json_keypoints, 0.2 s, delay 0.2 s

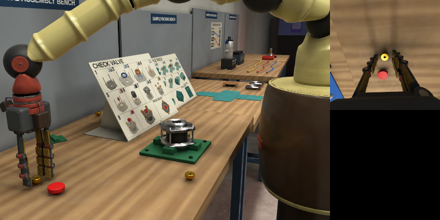R 807 264 31, 0 0 -100, -35 -94 0, 46. Base. Camera 424 967 390, 8 -96 -26, -100 -8 0
{"arm": {"points": [806.3, 264.6, 150.9, 818.3, 295.0, 30.8, 795.1, 233.3, 30.9]}, "base": [0.0, 0.0, 0.000]}

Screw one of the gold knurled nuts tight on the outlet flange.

{"arm": {"points": [807.4, 264.8, 150.8, 812.1, 276.5, 30.8, 803.0, 252.2, 30.9]}}
